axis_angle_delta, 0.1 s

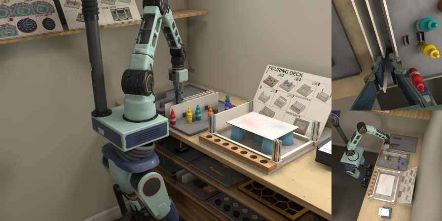R 432 249 952, 0 1 -100, 0 -100 -1, 13. Base. Camera -726 -1227 1647, 55 75 -37, 80 -60 -4

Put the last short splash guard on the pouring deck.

position: 1.4 0.0 -0.1; rotation: 0.09 -0.96 -0.27 0.1; gripper: 1.3
base: 0.0 0.0 0.0
